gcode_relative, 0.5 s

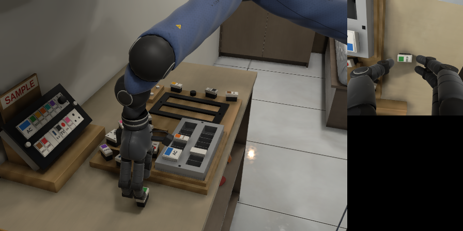R 796 234 72, -1 0 -100, 6 100 0, 53, tips 0 -39 177, 15 37 178, -15 37 178. Base. Camera 587 876 697, 16 -83 -54, -98 -18 -1

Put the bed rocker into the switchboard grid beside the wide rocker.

G91 G1 X-1.0 Y-2.1 Z-24.7 A0.1 B0.0 C0.5 S45.3
M100 (thumb) 0.0 6.5 0.1
M100 (index) 0.0 -3.0 -0.1
M100 (middle) 0.0 -3.8 0.0
